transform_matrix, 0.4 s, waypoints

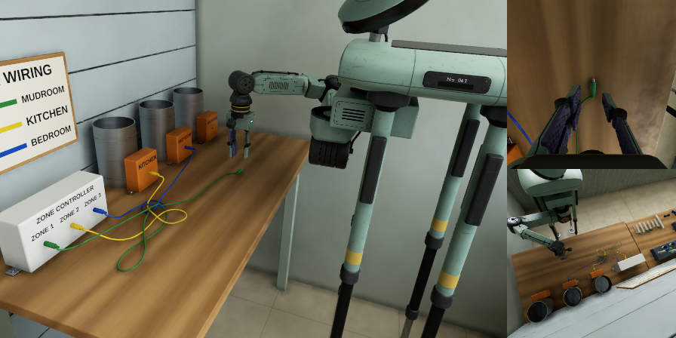R 549 -112 920, -1 0 -100, -100 5 1, 36. Base. Camera 115 1022 1432, 29 -86 -43, -94 -34 5
matrix: -0.052 -0.999 -0.007 0.549 -0.999 0.052 -0.001 -0.112 0.001 0.007 -1.000 0.920; gripper: 0.036
base: 0.000 0.000 0.000

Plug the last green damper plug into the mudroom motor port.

matrix: -0.055 -0.998 -0.004 0.555 -0.998 0.055 0.000 -0.101 0.001 0.004 -1.000 0.857; gripper: 0.038
